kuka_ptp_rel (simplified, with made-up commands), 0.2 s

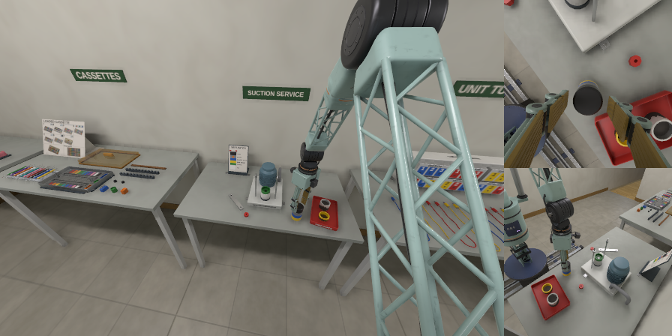R joints -5 43 110 0 27 -43, 753 68 119, -1 0 -100, 75 -67 0, 78. Torso joints 148. Camera 67 224 834, 80 13 -58, 16 -99 0

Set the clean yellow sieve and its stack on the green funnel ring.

PTP_REL {A1 0.03, A2 2.09, A3 0.07, A4 0.02, A5 -2.16, A6 -0.04}
